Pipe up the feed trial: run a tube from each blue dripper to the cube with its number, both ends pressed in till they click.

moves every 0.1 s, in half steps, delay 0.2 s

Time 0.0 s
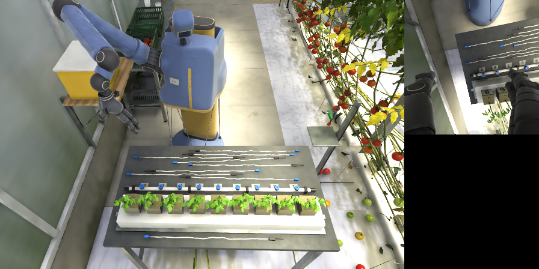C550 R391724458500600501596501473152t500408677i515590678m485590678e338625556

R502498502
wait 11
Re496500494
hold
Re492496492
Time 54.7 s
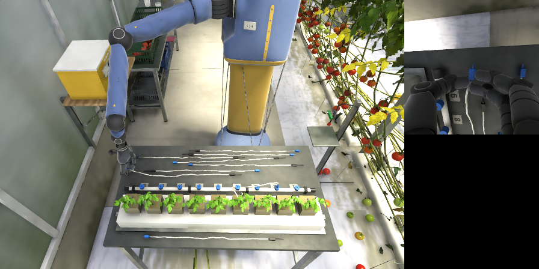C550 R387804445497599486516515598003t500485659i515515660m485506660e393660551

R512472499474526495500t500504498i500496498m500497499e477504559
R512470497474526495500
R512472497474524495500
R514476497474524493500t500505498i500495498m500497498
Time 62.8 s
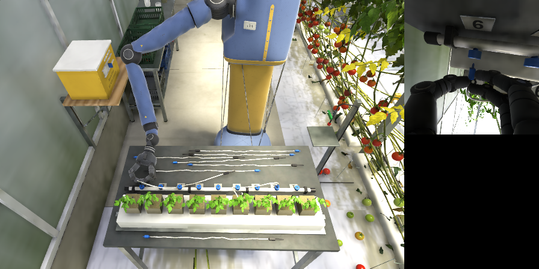C550 R408796418483520403598508485002t500485659i515514661m485505660e393696571

hold
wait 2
R492492502504500498500
R484490501508500498500
hold
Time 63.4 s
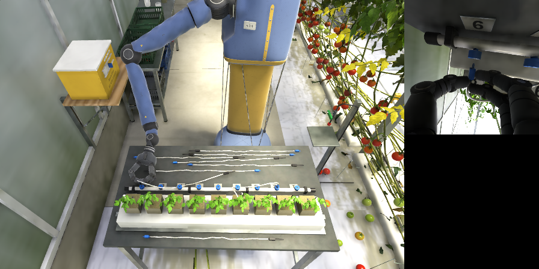C550 R408796419483520403599508485002t500485659i515515661m485505660e393696571

R500496502
hold
hold
hold
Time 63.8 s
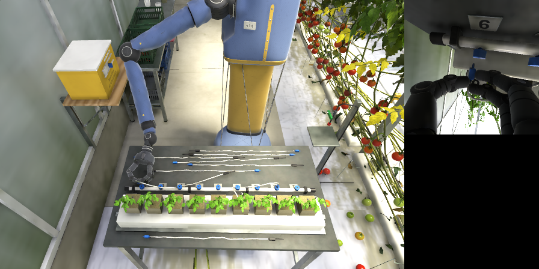C550 R406795419484523404599508485002t500485659i515515661m485505660e392694572

hold
hold
R522496499
R538496496
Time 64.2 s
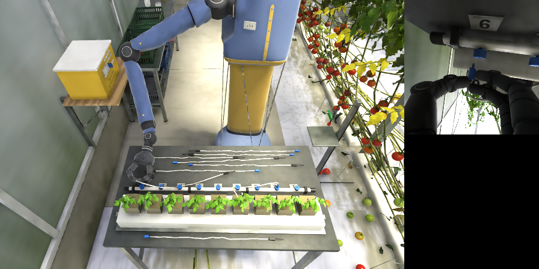C550 R405795419484523404599508485002t500485659i515515661m485505660e392694572

R528496495
hold
R502496502
hold
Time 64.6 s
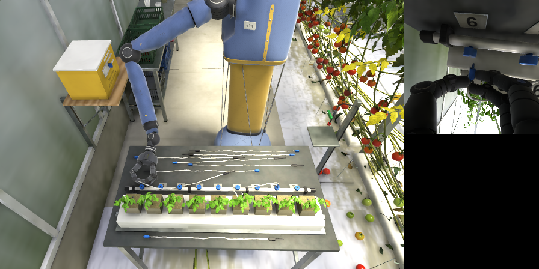C550 R410795418484523404599508485002t500485659i515515661m485505660e392695571

hold
hold
hold
hold
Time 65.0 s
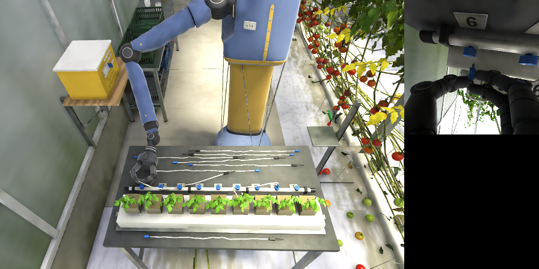C550 R410795418484523404599508485002t500485659i515515661m485505660e392695571

R492502500492500502500
R482508501486500501500e517532483
R488510503490500502500
R498504502
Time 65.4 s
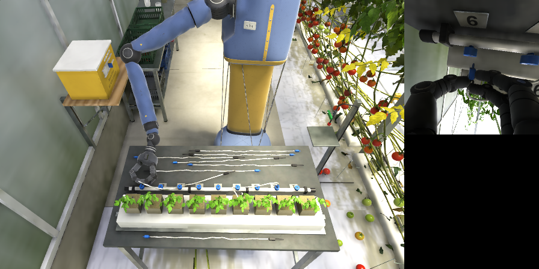C550 R410796417484521404599508485002t500485659i515515661m485505660e393696570

R502504500
R502506502
R504504504
R504504506
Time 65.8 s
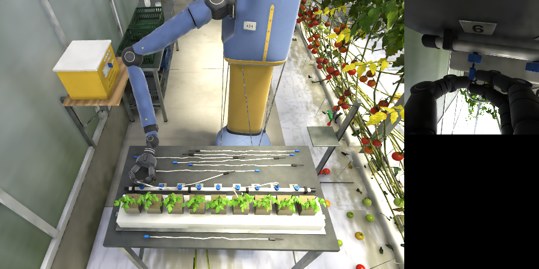C550 R408798417484517403599508485002t500485659i515515661m485505660e395699569

Ri500495497m500497498
Rt500505497i500494497m500496498
Rt500506497
Rt500507497i500493497
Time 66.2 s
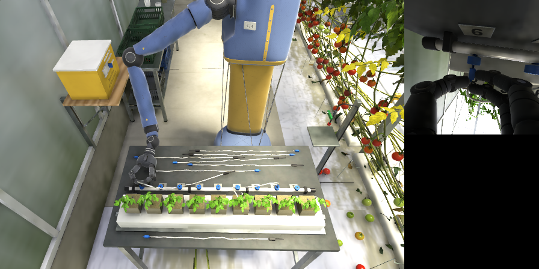C550 R408799418483516403598508485002t500485659i515515661m485505660e395700569

Rt500507496i500493496m500495497
Rt500508496
R504500504500500498500t500514491i500487492m500489493
R504498504498502496500t500522485i500480488m500483488
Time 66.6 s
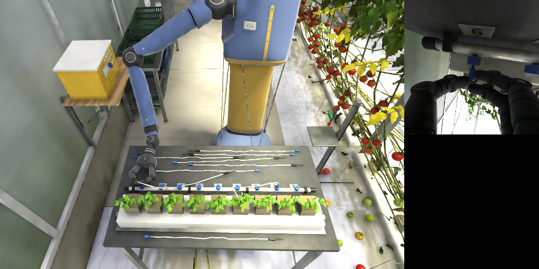C550 R408799418483517403598508485002t500485659i515514661m485505660e395700569

R504504504498502496500t500525482i500477486m500480486
R506514504
R506522506
R508530506
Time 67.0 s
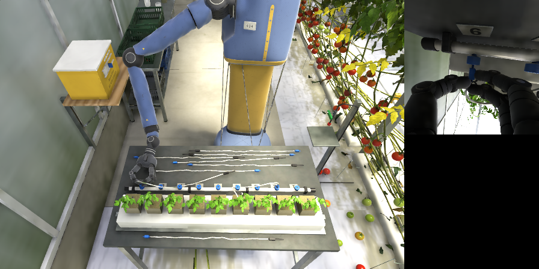C550 R408799418483516403598505484000t500487658i515514660m485502659e395701569

R508534506
R508528504t500524482
R508528504
R506528502
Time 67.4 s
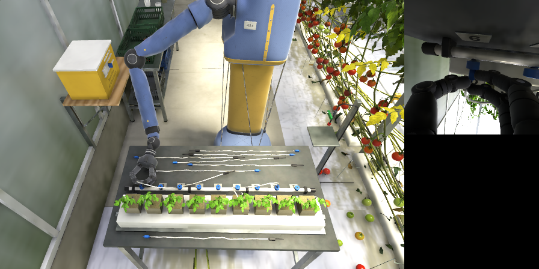C550 R408801418483515403598505483000t500487658i515513660m485502658e397703568

R506516502
R506500502e498494498
R506496502
hold
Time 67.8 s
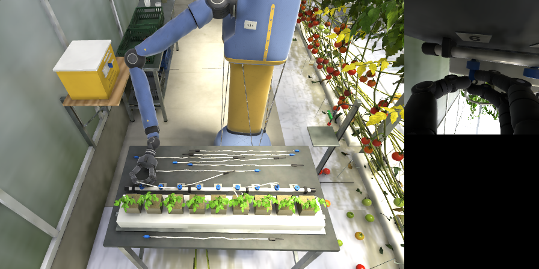C550 R408801418483516403598505483000t500487657i515514660m485502658e397703568

Rt500524483
hold
hold
R504498502i500478486
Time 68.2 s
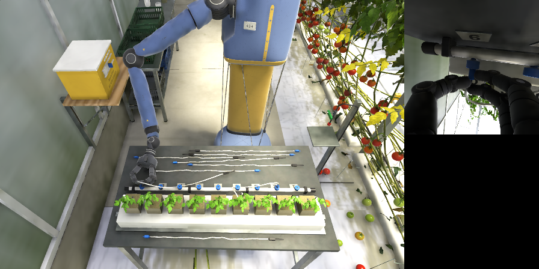C550 R408801418483516403598505484000t500487657i515513660m485502658e396701568

Rt500523484i500479487m500483489
Rt500514490i500487492m500493494
Rt500499499i500501498m500510500
Rt500490501i500508500m500519502
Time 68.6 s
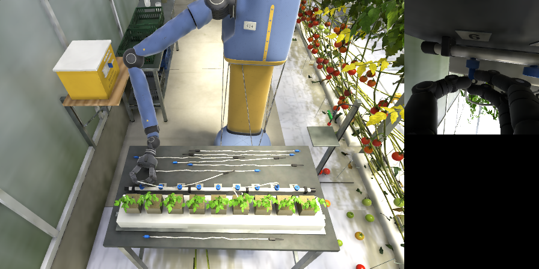C550 R408800418483516403598505483000t500488658i515513660m485502658e396701568

Rt500488502i500509500m500520503
Rt500488502i500509500m500517502
Rt500495500i500504500m500506500
Rt500499500i500501500m500501500
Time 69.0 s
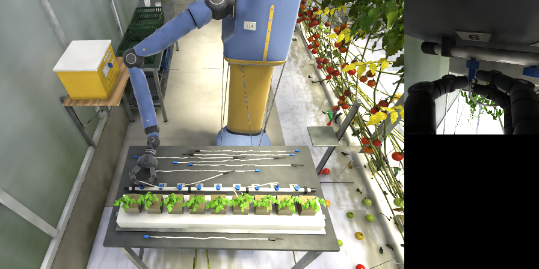C550 R408801418483516403598505484015t500480658i515518660m485517660e396702568

Rt500502500i500499500m500498500
R504494504m500498500
R504492506
R503490512
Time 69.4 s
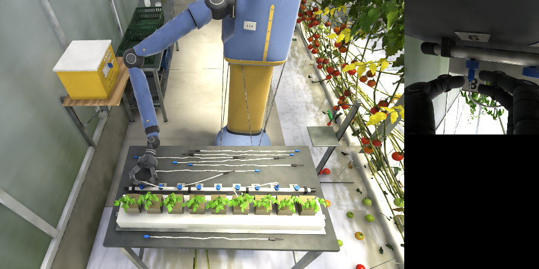C550 R408801418483516403599505484024t500476659i515522660m485523660e396702568

R507486520
R511484529
R516482533
R526480537502500498500
